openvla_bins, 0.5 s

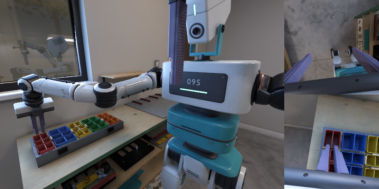R -500 175 641, -23 85 47, 70 -19 69, 13. L 108 -17 173, 2 97 26, -72 -17 67, 128. Base. Camera 443, -2 -97 -26

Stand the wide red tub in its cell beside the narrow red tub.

175 106 74 128 128 128 79 128 128 128 128 128 128 255 128 128 128
